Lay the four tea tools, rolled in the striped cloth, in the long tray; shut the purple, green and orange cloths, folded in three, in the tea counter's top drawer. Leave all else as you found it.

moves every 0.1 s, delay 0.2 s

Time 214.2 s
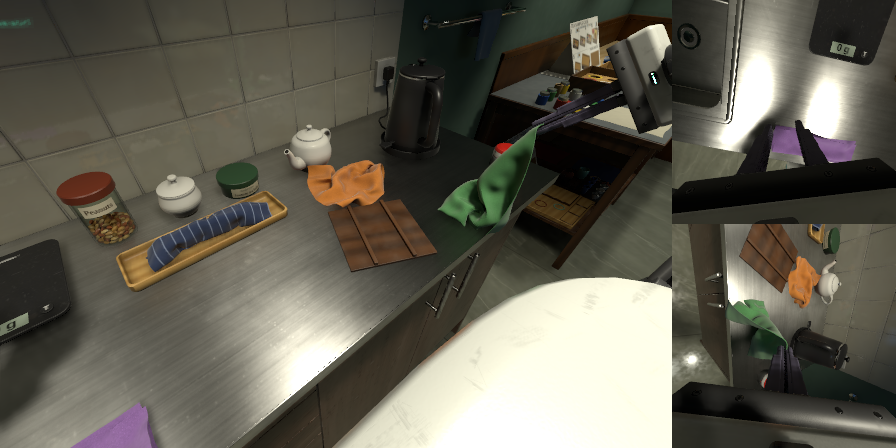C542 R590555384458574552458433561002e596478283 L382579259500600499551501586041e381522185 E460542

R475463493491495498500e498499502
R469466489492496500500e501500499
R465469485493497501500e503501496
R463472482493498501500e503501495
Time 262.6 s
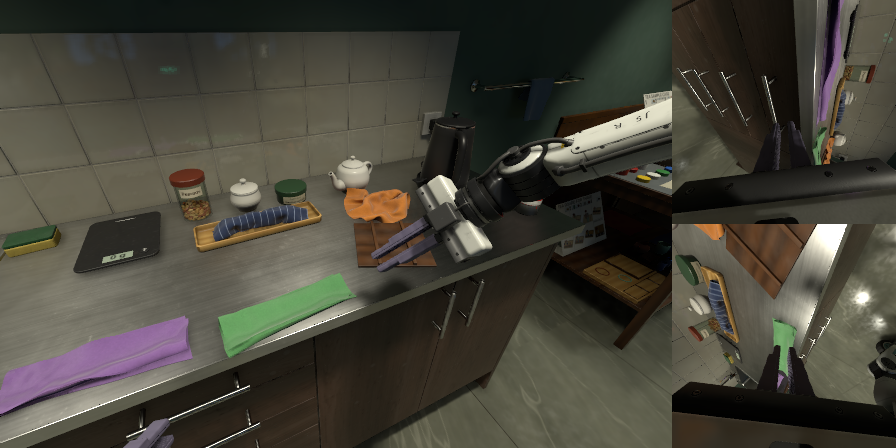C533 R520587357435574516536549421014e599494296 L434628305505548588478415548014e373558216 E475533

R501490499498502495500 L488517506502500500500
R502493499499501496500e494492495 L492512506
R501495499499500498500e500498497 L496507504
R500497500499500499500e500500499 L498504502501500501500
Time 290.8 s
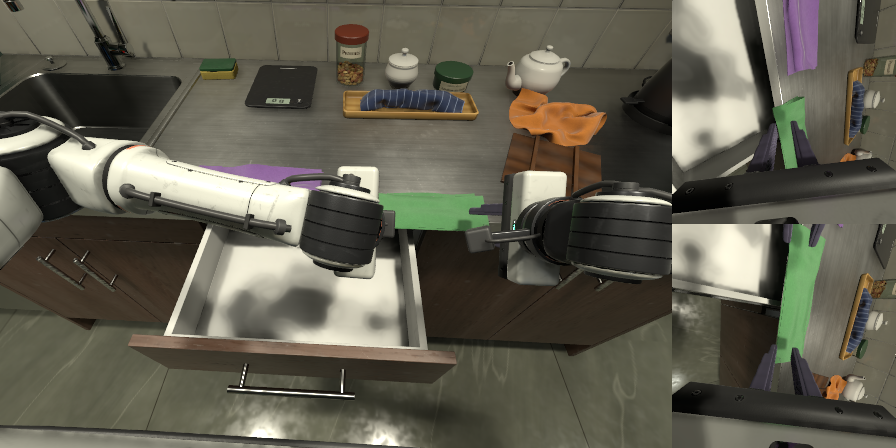C552 R559601332503574568505432573026e628539263 L514601334520572566504432573025e428549308 E503552

hold
hold
hold
R500501501500500500524 L501500500500500501524
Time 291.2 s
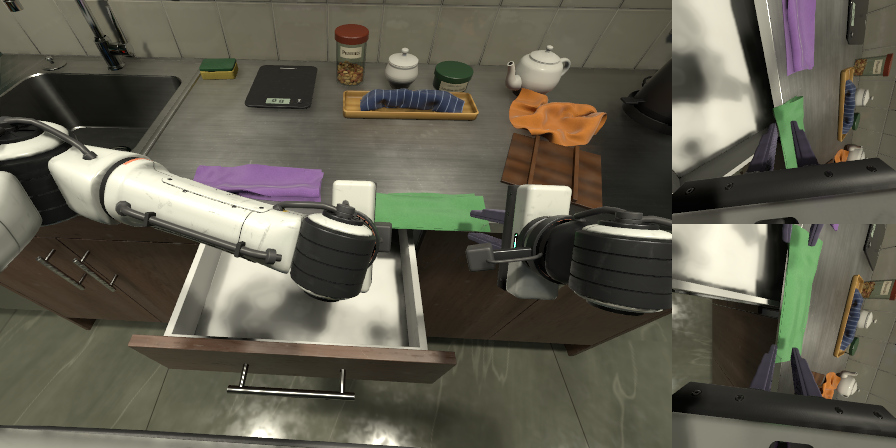C552 R559601331503571570505430571026e628540262 L514601333521570568504430571025e427550308 E503552

R500502502 L501501501
R500503503 L501503503500500500500
R500505505 L501505505
R500507506 L501506506
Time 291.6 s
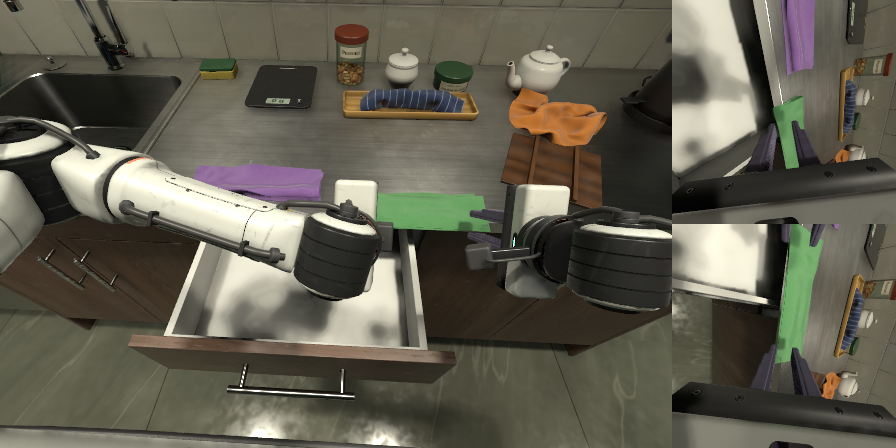C552 R559602332503571570505430571039e628540262 L514602334521570568504430571049e428550308 E503552

R501507507 L502507507
R501507507 L502508507
R500508507 L502508507
R500507507 L502507506
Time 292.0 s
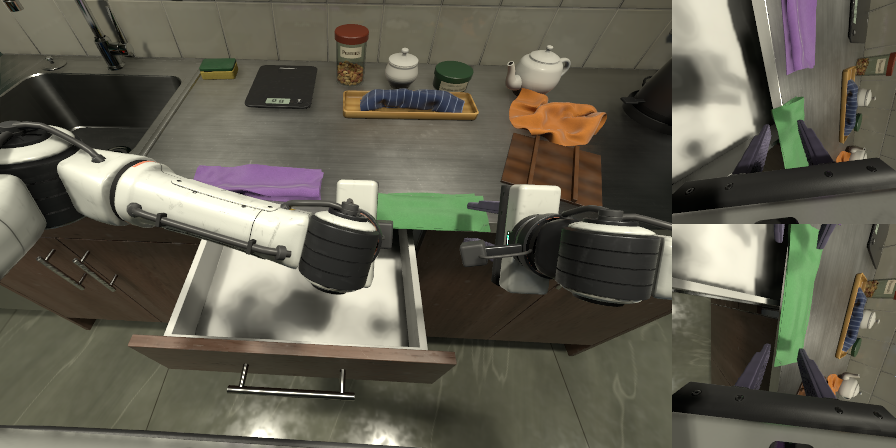C552 R560605335503571570505430571050e627541264 L515605337521570568504430571049e428551308 E503552

R501505506 L502505505
R500503503 L501503504
R500502502 L501502502
L500501501
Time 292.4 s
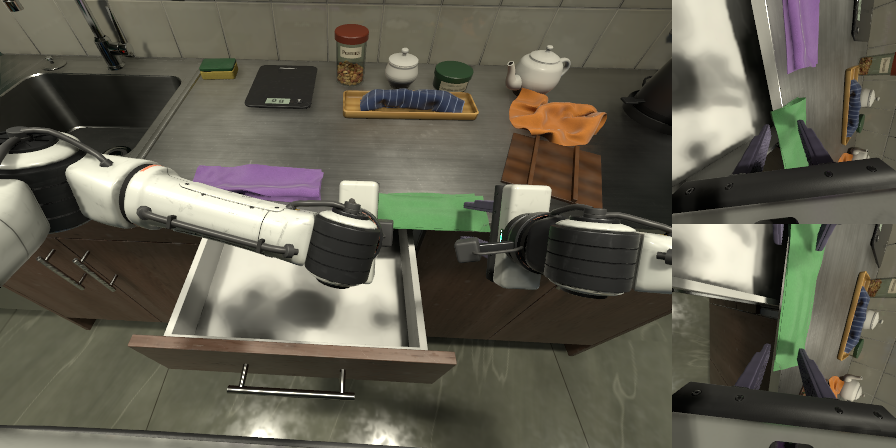C552 R560607337503571570505430571050e626542265 L516607339521570568504430571049e428553307 E503552

hold
hold
hold
R500500500500500500496 L500500500500500500496
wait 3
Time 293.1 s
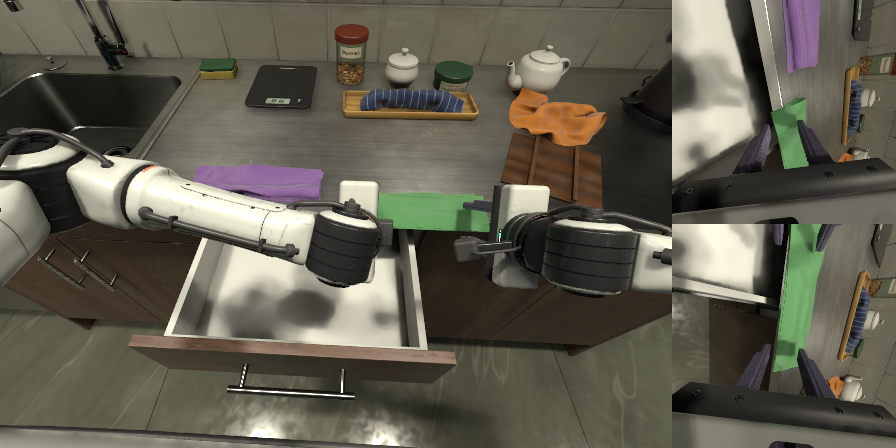C552 R560608337503571570505430571050e626543265 L516608339521570568504430571049e428553307 E503552

R500500500500500500496 L500500500500500500496
hold
R500500500500500500496 L500500500500500500496
hold
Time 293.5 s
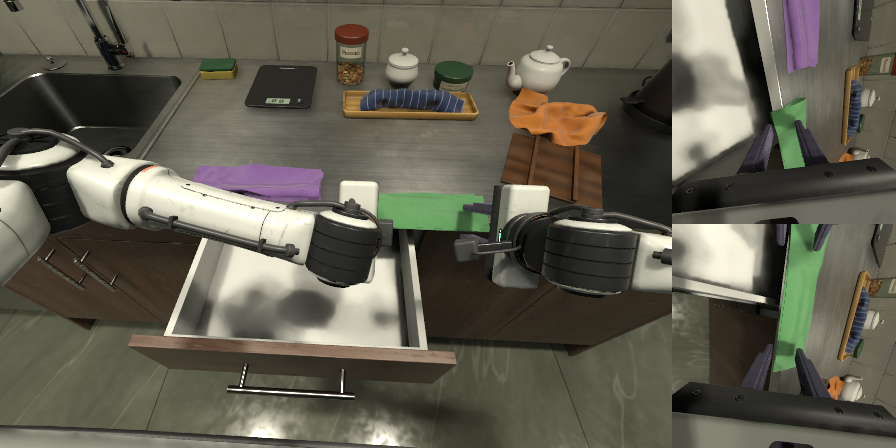C552 R560608337503571570505430571042e626543265 L516608339521570568504430571041e428553307 E503552

R500500500500500500496 L500500500500500500496
hold
R500500500500500500496 L500500500500500500496
hold
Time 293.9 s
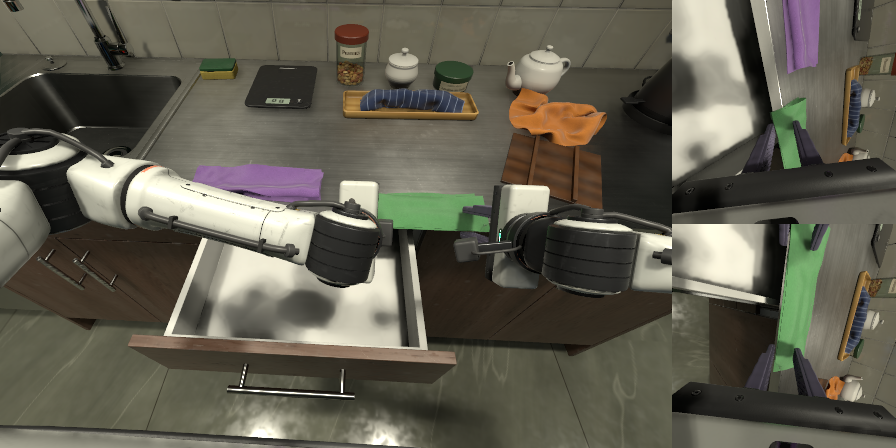C552 R560608337503571570505430571034e626543265 L516608339521570568504430571033e428553307 E503552

R500500500500500500496 L500500500500500500496
hold
R500500500500500500496 L500500500500500500496
hold
